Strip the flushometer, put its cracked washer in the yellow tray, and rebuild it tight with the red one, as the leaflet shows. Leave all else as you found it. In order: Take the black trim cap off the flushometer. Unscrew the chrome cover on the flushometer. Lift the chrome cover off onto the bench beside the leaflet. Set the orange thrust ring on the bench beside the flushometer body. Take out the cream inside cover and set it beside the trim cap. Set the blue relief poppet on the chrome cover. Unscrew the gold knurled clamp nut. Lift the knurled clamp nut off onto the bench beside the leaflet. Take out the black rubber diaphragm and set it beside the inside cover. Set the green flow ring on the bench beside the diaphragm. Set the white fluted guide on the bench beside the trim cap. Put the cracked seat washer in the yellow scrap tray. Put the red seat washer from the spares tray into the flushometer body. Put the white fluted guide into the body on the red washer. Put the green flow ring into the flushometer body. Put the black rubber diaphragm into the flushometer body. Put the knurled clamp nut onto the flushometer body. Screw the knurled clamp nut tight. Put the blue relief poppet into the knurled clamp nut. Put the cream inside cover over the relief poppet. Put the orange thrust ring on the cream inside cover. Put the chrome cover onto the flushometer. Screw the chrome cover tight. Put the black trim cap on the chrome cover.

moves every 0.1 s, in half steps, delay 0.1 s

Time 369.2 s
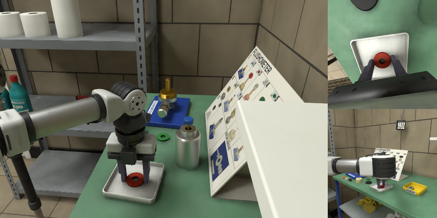C528 R480619373500600499599500489047e408552318

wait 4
R500480500
R502462503
R506454522
R511454545
R515454568
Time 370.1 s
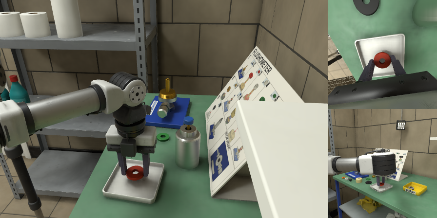C528 R481612374500600499599500489046e409549319

R519454582
R522458590
R524460593
R524462593
R524462593e572486552
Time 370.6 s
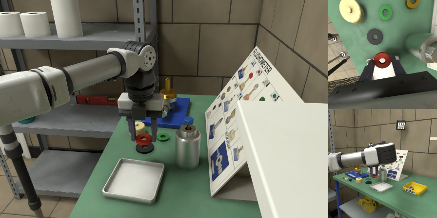C528 R486601396500600499599500489046e426542328

R522464594e570488558
R523466596e565482561
R525466595e561478566
R525466595503500501500e557478571
R525468595e554482573
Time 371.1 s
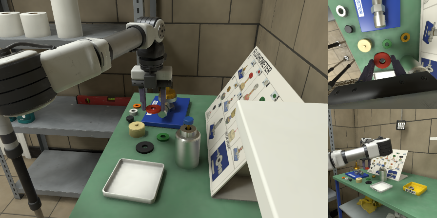C528 R492591421500600499599500489046e444536345

R523470596
R523470596
R523472596
R525476595
R524480593
